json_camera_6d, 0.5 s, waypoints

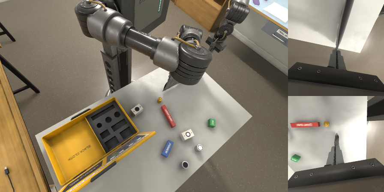R 161 -116 853, -8 47 88, -58 -74 35, 3. L 432 -278 968, -9 48 87, -58 -74 34, 3. Camera 875, 9 -47 -88
{"right": {"position": [0.161, -0.116, 0.853], "rotation": [-0.810, 0.485, -0.330, -0.582, -0.736, 0.346], "gripper": 0.003}, "left": {"position": [0.432, -0.278, 0.968], "rotation": [-0.807, 0.482, -0.341, -0.584, -0.735, 0.344], "gripper": 0.003}}

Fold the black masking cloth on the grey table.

{"right": {"position": [0.203, -0.026, 0.879], "rotation": [-0.811, 0.482, -0.333, -0.580, -0.740, 0.341], "gripper": 0.004}, "left": {"position": [0.475, -0.188, 0.993], "rotation": [-0.807, 0.482, -0.340, -0.583, -0.739, 0.337], "gripper": 0.005}}
